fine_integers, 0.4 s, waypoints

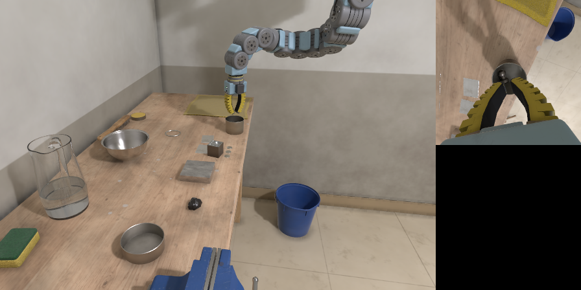R 330 -347 92, 0 -1 -100, -91 41 -1, 12. Base. Camera 1289 384 551, -67 -58 -46, -65 76 0
32970,-34743,9212,17110,-26328,158,1223,0,0,0

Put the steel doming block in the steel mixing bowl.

33647,-34435,9342,17460,-26096,16,1103,-7,-4,-1
